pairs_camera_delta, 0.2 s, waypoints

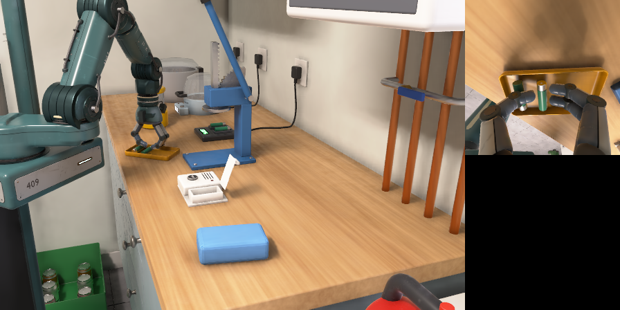R -238 -21 1301, -2 95 31, 94 12 -31, 18, tips 0 -17 108, 10 15 109, -10 15 110. Camera 1345, 0 -94 -34

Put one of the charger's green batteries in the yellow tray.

position x=+2 y=-23 z=-5 rotation rx=+0.0 ry=-0.5 rz=-0.2 grip=+1 thumb thumb_x=+0 thumb_y=+0 thumb_z=+1 index index_x=+0 index_y=-1 index_z=+0 middle middle_x=+0 middle_y=-1 middle_z=+0
